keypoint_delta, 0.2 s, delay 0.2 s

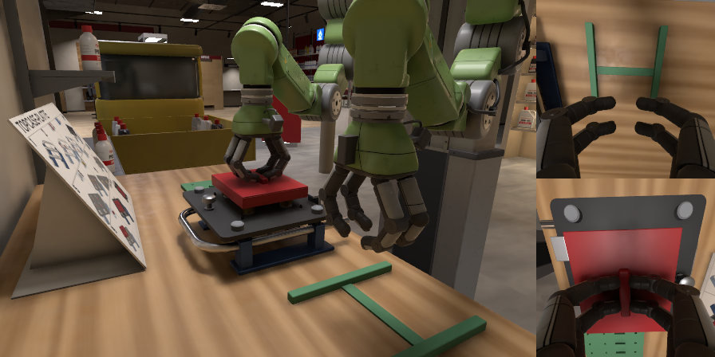R -21 189 644, -1 100 0, -89 0 -47, 9, tips 18 -13 129, 18 11 130, -18 12 130, -18 -13 130. L 123 190 382, 0 100 0, 47 0 -88, 24, tips 18 20 131, 18 -20 131, -18 -20 131, -18 20 130. Base. Camera 302, 0 28 96, 100 0 0

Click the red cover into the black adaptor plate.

R498509501493499495509499503t500512492i500478484m500477484r500523484 L500500500502500497498500504t500501499i500500500m500499500r500501500 B500500500
